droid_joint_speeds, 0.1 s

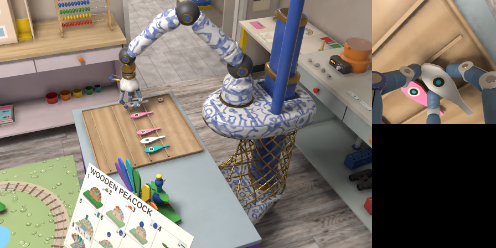R joints 15 38 -8 98 7 44 134, 516 -171 50, 0 0 -100, -94 -34 0, 36, tips 0 -26 146, 23 13 147, -22 12 146. Torso joints 481. Base. Camera 835 1339 1140, -29 -73 -62, -94 35 2

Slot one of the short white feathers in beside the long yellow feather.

[-0.01, -0.06, -0.02, -0.02, -0.01, 0.08, 0.00, 0.85, 0.000, 0.000, 0.000, 0.000, 0.000, 0.000, 0.000, 0.000, 0.000, 0.000, 0.000, 0.000, 0.00]
